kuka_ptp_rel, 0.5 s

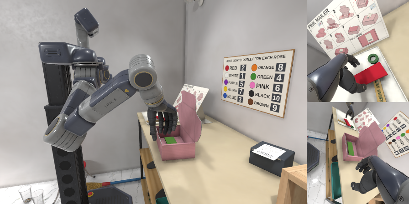R joints 94 62 -50 88 92 -110 -60, 334 -470 201, 0 0 -100, 64 77 0, 42, tips 15 18 124, 21 75 126, 4 75 126, -12 76 121, -27 77 109. L joints 62 65 -93 103 36 -68 61, 522 237 76, 2 -9 -100, -98 -22 0, 64, tips 15 -7 125, 23 -86 125, 7 -86 125, -10 -40 66, -21 -39 59. Torso joints 565. Base. Camera 220 -948 414, 20 96 -21, 98 -21 -2

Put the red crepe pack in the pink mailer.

R: PTP_REL {A1 0.03, A2 -0.07, A3 -0.04, A4 0.03, A5 -0.05, A6 0.03, A7 -0.04}
R: GRIP(41.4)
L: PTP_REL {A1 0.51, A2 -1.98, A3 -1.97, A4 -1.45, A5 -2.43, A6 2.27, A7 0.04}
L: GRIP(64.0)
